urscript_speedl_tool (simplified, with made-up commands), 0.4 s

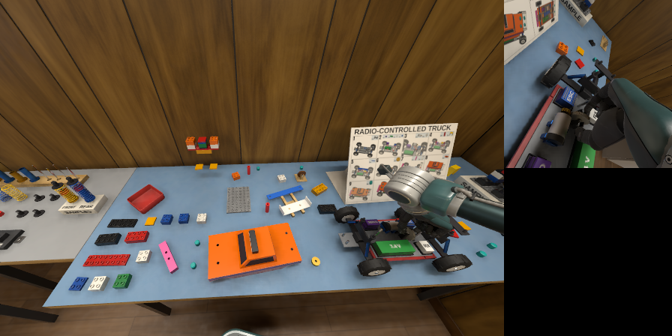R 481 483 250, 7 99 -13, 100 -7 0, 18, tips 15 22 124, 16 66 125, 7 44 70, -10 41 63, -22 40 57. Base. Camera 1391, 0 67 74, 100 0 0

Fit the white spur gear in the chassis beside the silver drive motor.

speedl(in_tool([-0.001, 0.000, -0.014, 0.00, 0.00, 0.00]), a=5)
rq_move(206)
set_thumb([0.000, 0.003, -0.001])
set_index([-0.001, 0.006, 0.002])
set_middle([0.000, -0.002, 0.004])
set_ring([0.000, 0.000, 0.006])
set_little([0.000, 0.000, 0.006])
set_base([0.000, 0.000, 0.000])
